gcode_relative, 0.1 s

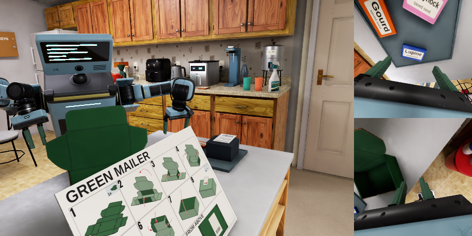R 493 -189 156, 31 16 -94, -13 -97 -21, 34. L 412 414 99, -28 -4 -96, 10 -100 2, 109. Base. Camera 1512 -38 469, -89 37 -25, 40 92 -3

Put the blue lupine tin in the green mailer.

T2 G91 G1 X-0.2 Y0.4 Z0.3
